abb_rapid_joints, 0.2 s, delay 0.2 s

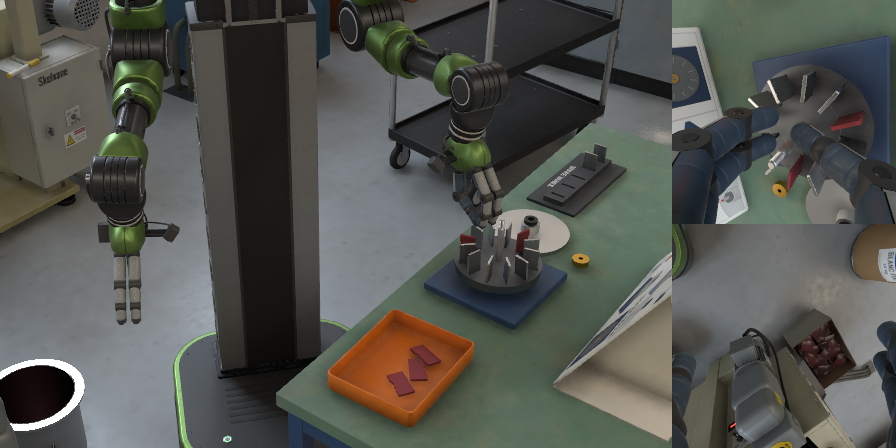R joints 10 -7 92 -3 -109 -5, 398 -283 73, 27 -5 -96, 96 -9 27, 126, tips 0 -75 146, 12 74 147, -12 74 147. L joints 17 -13 110 3 -111 5, 404 320 155, 43 15 -89, -82 -35 -45, 9, tips 0 13 145, 12 -12 147, -12 -12 147. Torso joints 810. Base. Camera 1739 -213 1084, -82 17 -55, 21 98 0
T_ROB_R: MoveAbsJ [10.0,-6.9,91.9,-3.2,-109.1,-4.6], vmax, fine, tool0;
T_ROB_R: g_MoveTo 126.1;
T_ROB_R: Set_thumb [0.0,-74.9,145.6];
T_ROB_R: Set_index [11.5,73.7,146.7];
T_ROB_R: Set_middle [-11.5,73.7,146.7];
T_ROB_L: MoveAbsJ [17.4,-12.6,110.4,2.6,-110.6,5.4], vmax, fine, tool0;
T_ROB_L: g_MoveTo 8.8;
T_ROB_L: Set_thumb [0.0,13.5,145.0];
T_ROB_L: Set_index [11.5,-12.5,146.6];
T_ROB_L: Set_middle [-11.5,-12.4,147.1];
Set_torso [810.1];
Set_base [0.0,0.0,0.0];

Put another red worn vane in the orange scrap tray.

T_ROB_R: Set_index [11.5,73.6,146.8];
T_ROB_R: Set_middle [-11.5,73.6,146.8];
T_ROB_L: MoveAbsJ [25.9,-11.0,108.6,28.8,-110.3,49.3], vmax, fine, tool0;
T_ROB_L: g_MoveTo 8.4;
T_ROB_L: Set_thumb [0.0,12.7,145.0];
T_ROB_L: Set_index [11.5,-11.9,146.5];
T_ROB_L: Set_middle [-11.5,-12.5,147.1];
Set_base [0.1,-0.1,0.0];
